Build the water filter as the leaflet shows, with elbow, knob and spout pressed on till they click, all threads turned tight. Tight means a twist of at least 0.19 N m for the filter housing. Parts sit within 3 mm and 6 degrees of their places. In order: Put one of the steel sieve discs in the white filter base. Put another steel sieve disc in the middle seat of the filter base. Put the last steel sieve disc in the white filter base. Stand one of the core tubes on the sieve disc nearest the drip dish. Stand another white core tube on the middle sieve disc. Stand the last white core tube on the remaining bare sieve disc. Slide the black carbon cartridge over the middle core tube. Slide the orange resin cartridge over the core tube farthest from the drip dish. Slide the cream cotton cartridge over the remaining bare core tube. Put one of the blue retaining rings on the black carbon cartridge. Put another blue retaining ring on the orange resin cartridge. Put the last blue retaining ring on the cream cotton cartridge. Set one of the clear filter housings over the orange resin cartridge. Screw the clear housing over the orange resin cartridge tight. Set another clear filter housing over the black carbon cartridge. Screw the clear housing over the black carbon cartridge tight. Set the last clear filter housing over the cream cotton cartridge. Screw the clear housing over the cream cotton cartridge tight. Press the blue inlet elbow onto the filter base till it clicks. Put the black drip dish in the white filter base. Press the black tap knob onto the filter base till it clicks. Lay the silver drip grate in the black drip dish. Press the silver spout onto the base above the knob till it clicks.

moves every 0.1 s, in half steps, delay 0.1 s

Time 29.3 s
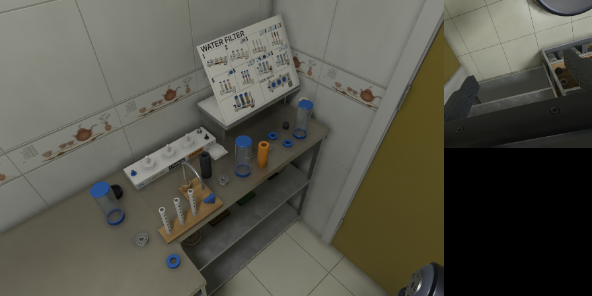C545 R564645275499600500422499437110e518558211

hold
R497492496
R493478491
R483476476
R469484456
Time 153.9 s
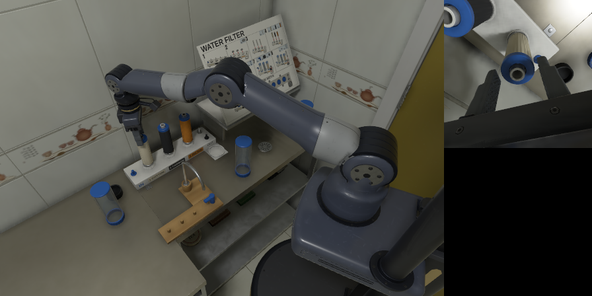C545 R430660430500600500515500401050e507586397

R552454488500494500532
R582464490500492500500
R602474492500492500500
R607484495500492500500
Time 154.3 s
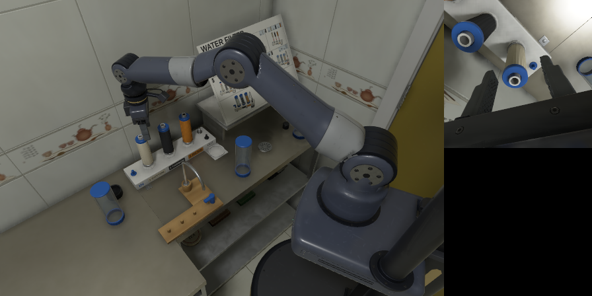C545 R444652428500600500520500402066e519565394

R609490497500492500500
R611494497498492500500
R609498497498490498500
R607500499500490498500
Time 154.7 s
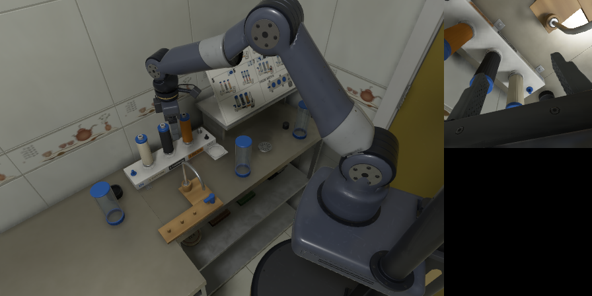C545 R464650427499600500525500403082e531552392

R611502499500492498500
R609504499500492498500
R609506501500492500500
R607510501500492500500
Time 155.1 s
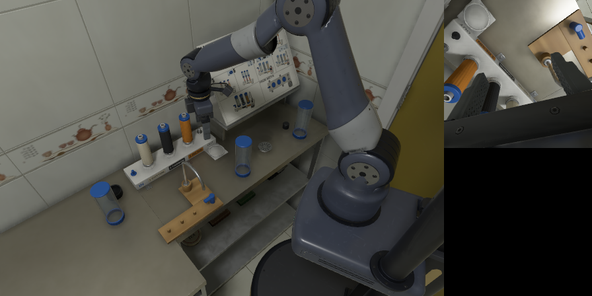C545 R491651427500600500532500405082e548540389

R605516501500492498500
R599524500500492498500
R581530500500494498500
R554532501500496498500
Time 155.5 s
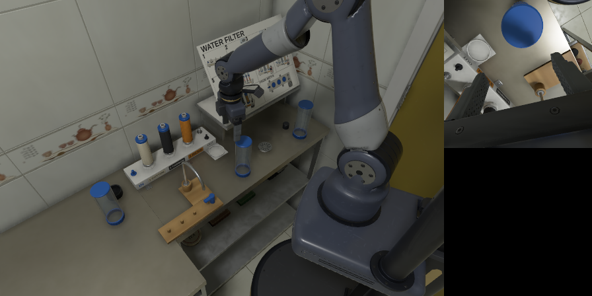C545 R513656427499600500538500407082e557536388

R530530502500496500500
R512522501
R504512498
hold
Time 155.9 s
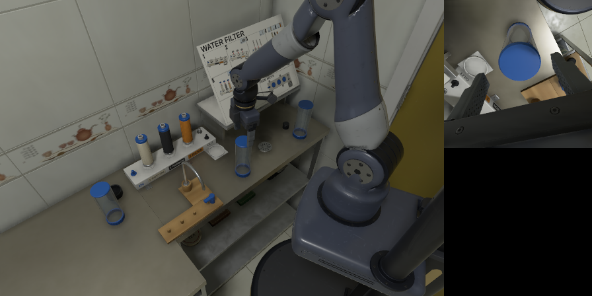C545 R518661427499600500540500408082e556537390

hold
hold
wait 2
R498500502
hold
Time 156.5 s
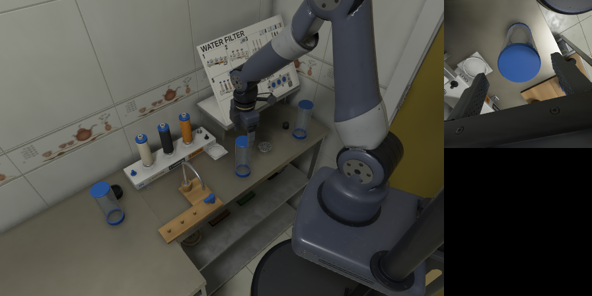C545 R518662427500600500540500408082e556537390

hold
hold
R502510498
R502522496
R502534496
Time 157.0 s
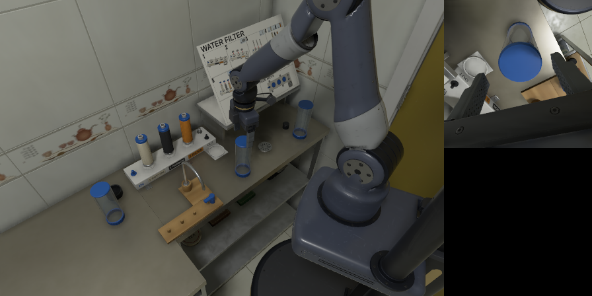C545 R518663426500600500540500408082e555538392

R502538498
R502530498
R502520498
hold
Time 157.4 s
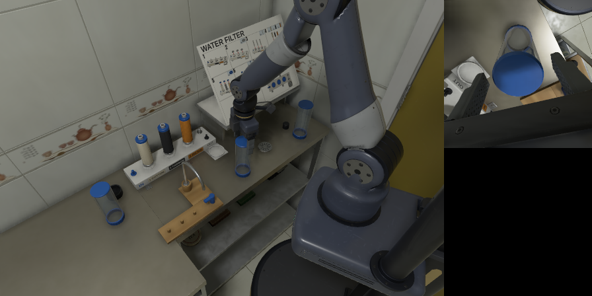C545 R518670426500600500540500408082e551541395

hold
hold
R500500500500500500462
hold
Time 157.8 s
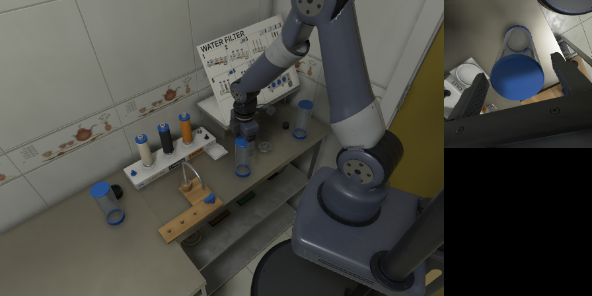C545 R518671426500600500540500408080e551541395

hold
R502498500
hold
hold
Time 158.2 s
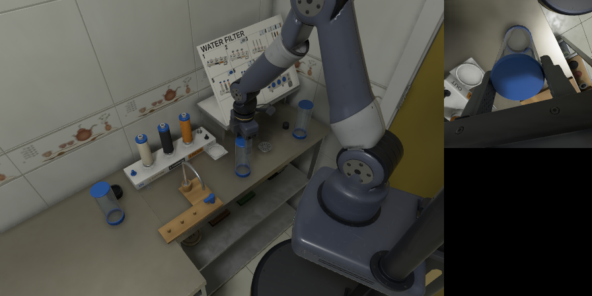C545 R518671426500600500540500408057e551541395

R500488500
R500472502
R489450507
R472428517
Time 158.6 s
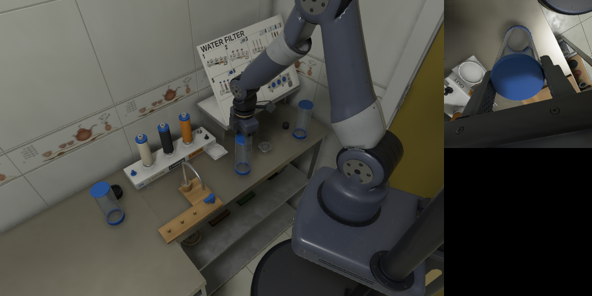C545 R517665427500600500540500408057e553539393

R454418527
R443420535
R439426539
R437432539
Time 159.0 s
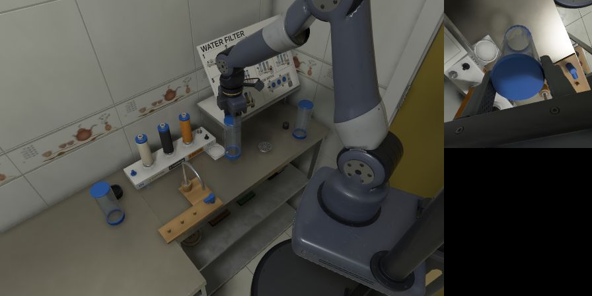C545 R505648434500600500540500408057e555538390

R435434540
R435436540500500500500
R432436542
R430438542
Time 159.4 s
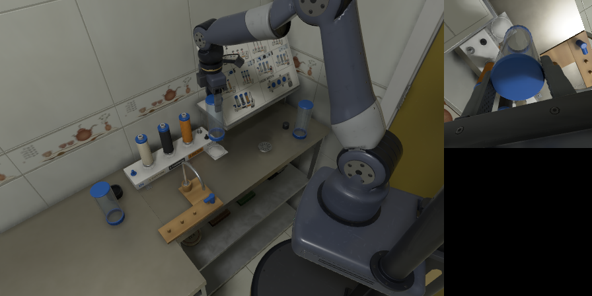C545 R491634443500600499540499408057e549541393

R428440542
R428442544
R430450544
R430458544
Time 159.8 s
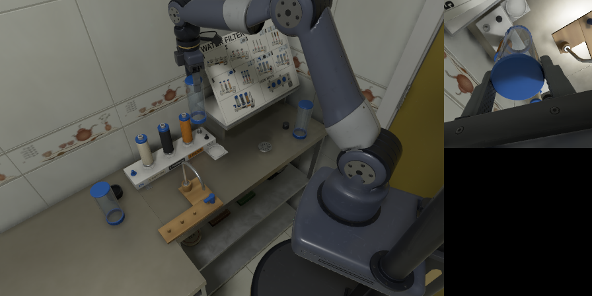C545 R475622453501600499540499408057e539550400

R441474535
R461496523
R478508513
R491510507
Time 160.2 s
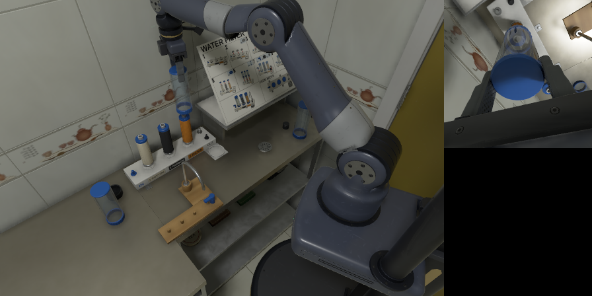C545 R465620458500600499540499408057e531560406

R498506502
R502504500
hold
hold
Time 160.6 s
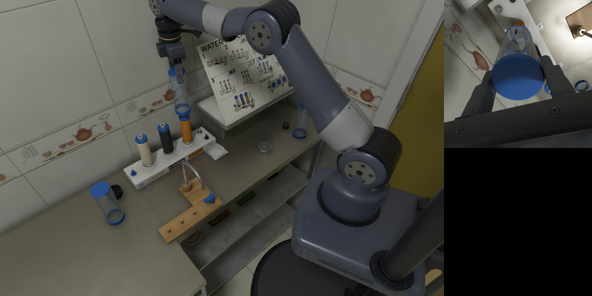C545 R464622459500600500540500408057e530561406

R502498498
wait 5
R504498498
hold
hold
hold
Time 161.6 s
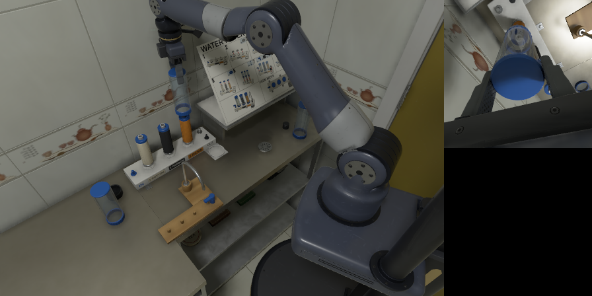C545 R465622459500600500540500408057e531560406

R502512496
R503526494
R502530496
R502530498
R502542498
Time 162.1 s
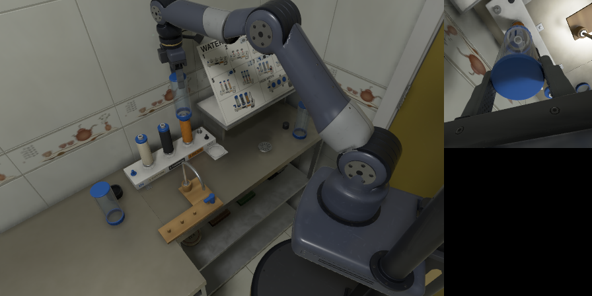C545 R465627458500600500540500408057e530560406

R502558498
R502574500
R502582502
R502582500
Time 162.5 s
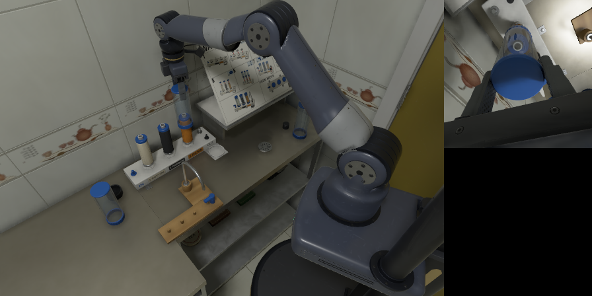C545 R465642458500600500540500408057e528564408

R502578498
R502560498
R502542500
R502524500
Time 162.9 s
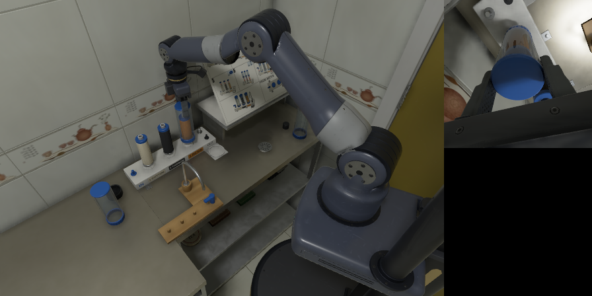C545 R465657458500600500540500408057e526568410

R504512500500504500500
R504504498500528500500
R506502499500556500500
R506502499500582500500
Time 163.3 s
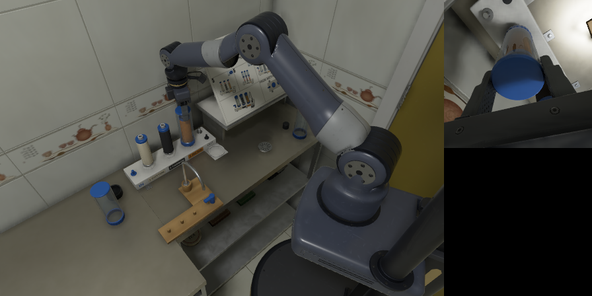C545 R464660459500600500532500405057e526569410

R506502497500602500500
R506502497500610500500
R506502497500610502500
R506502497500612502500
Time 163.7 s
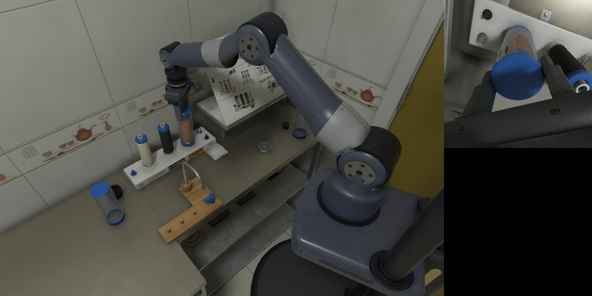C545 R464660459500600500454500411057e525569410

R506502497498610502500
R504502497498610502500
R505502495498610502500
R505502495500610502500
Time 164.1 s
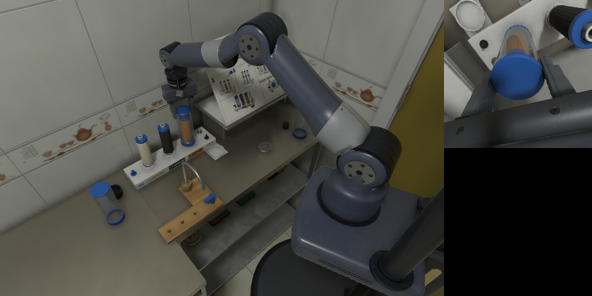C545 R465660459501600500403501474057e525569410

R505502495500610502500
R503502494500610504500
R502502496500612504500
R502502496500612504500
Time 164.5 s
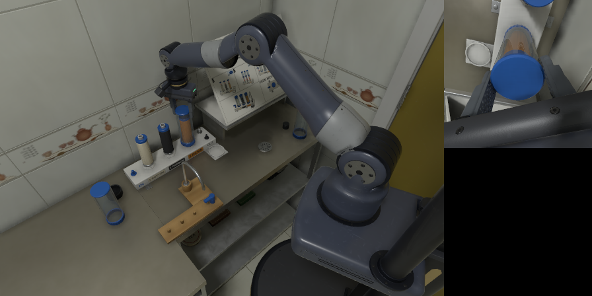C545 R465660459501600500415501553057e525570410

R502502496502608504500
R502502496502594504500
R500502496502572504513
R500502496502540502500
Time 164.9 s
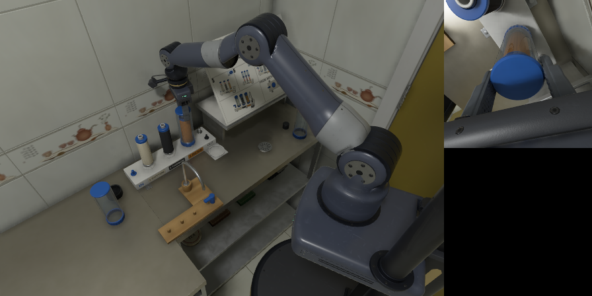C545 R465660459501600499473501596057e525570410

R500500498504504502500
R502496500502454502500
R502498500500414500500
R502498500500396500500
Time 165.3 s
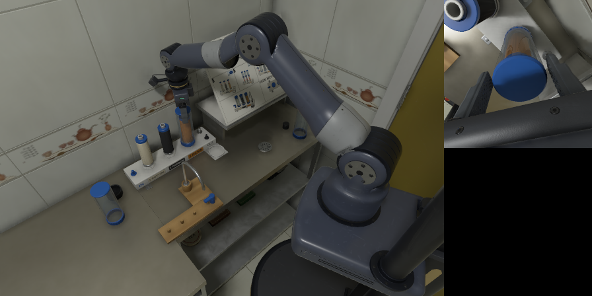C545 R465661458500600500461500592070e525569410

R502498500500390500500
R502498500500390500500
R502498498500392500500
R502498498500390500500
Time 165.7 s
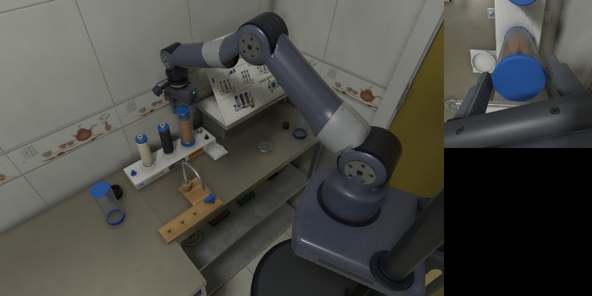C545 R465661458500600500406500534070e526569410

R502498500502392500500
R502500500502392500500
R502498498500392498500
R500498498500392498500
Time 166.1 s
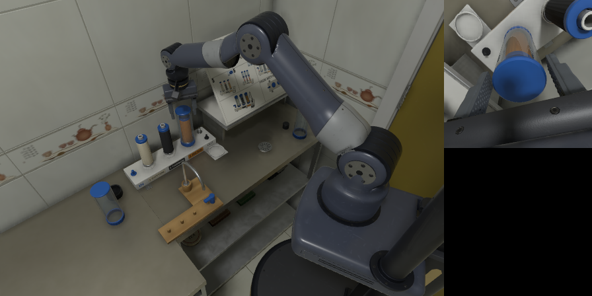C545 R465661458500600500412500453070e526569410

R500498500500390500500
R502498500500388500500
R504498500500390500496
R502500498500392498500
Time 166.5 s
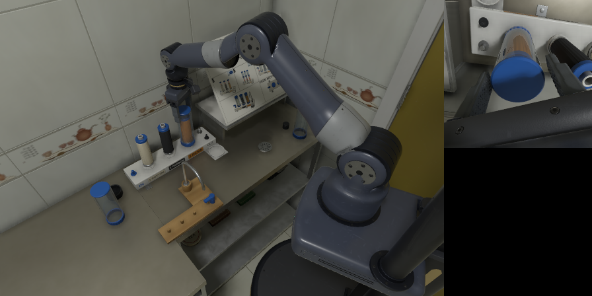C545 R465661458500600500475500403070e526569410

R502500498502400498500
R500498498500438500500
R502496500500478500500
hold
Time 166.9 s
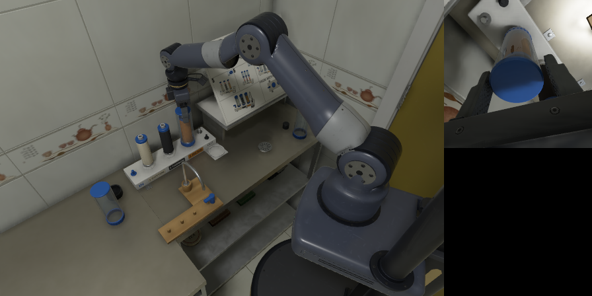C545 R465661458500600500533500405066e525569410

hold
hold
hold
R500498500500504502486
R498498500500516502500
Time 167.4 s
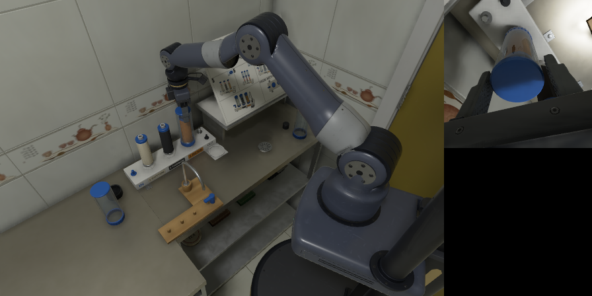C545 R465661458500600500532500405063e525569410

R500498500500550500500
R500498500500586500500
R500498500500602500500
R500498500500608502494
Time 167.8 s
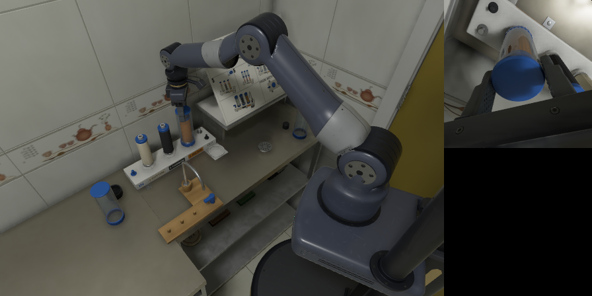C545 R465661459500600500477500403058e525569410

R500498498500608502500
R500498498500610502500
R500498498500610502500
R500498500500610502500
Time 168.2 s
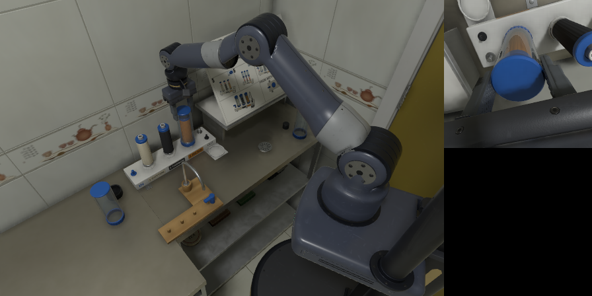C545 R465661459501600500413501451058e525570410

R500498500500610502500
R500498498502608504500
R500498498502608504500
R500498500502610504500
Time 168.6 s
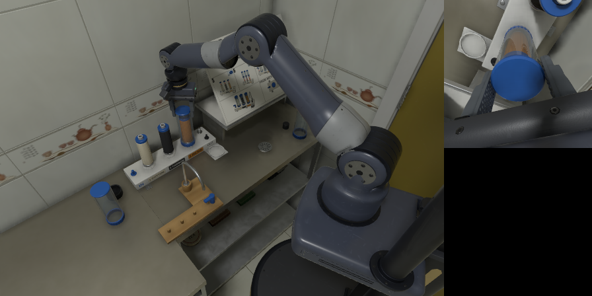C545 R465661459501600500402501521058e525570410

R500498500502610504500
R500498500502608504500
R500498500502606502500
R500498500502598502510
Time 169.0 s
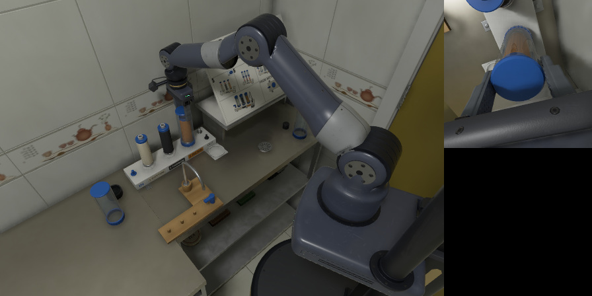C545 R465661459501600499450501587058e525570411

R500498500504558502509
R500498500504512502500
R502498498502458502500
R502498498500416500500
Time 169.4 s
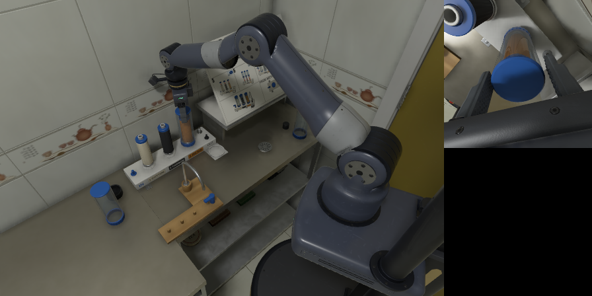C545 R464661459500600500478500597067e525570410

R502498500500396498500
R502500500500392500500
R502498500500390500500
R502498500500390500500
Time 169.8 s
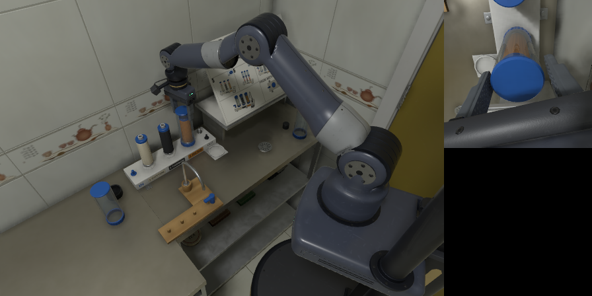C545 R465661459500600500411500545067e525569410

R500498498500390500500
R502498498500392500500
R502498498502392498500
R502498500502390498500
